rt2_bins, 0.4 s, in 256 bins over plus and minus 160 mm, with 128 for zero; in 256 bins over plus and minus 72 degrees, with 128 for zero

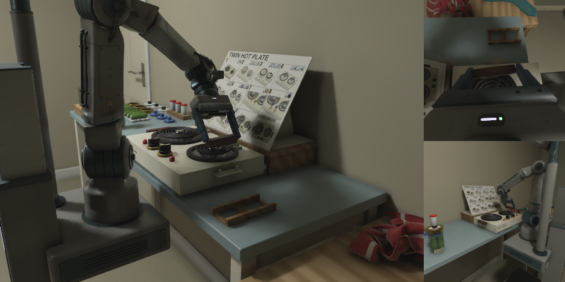R 341 -118 135, -8 -65 -76, -100 2 9, 96. Base. Camera -216 -890 412, 54 79 -29, 83 -56 0

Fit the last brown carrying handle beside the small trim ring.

0 119 97 99 128 128 122 56 128 128 128
